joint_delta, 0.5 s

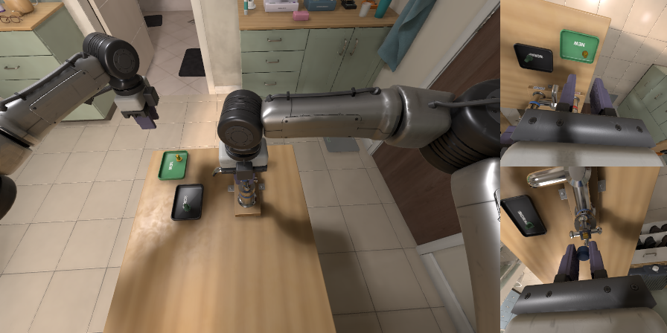R joints 105 18 -100 101 103 -82 80, 475 -6 188, -1 1 -100, 1 -100 -1, 20. L joints 96 32 -88 67 92 -96 -55, 657 249 208, 0 0 -100, 100 1 0, 26. Torso joints 300. Base. Camera 231 -5 587, 56 -4 -83, -6 -100 0

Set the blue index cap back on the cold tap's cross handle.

R488501493481485503480480 L500500500500500499500500 B500500500
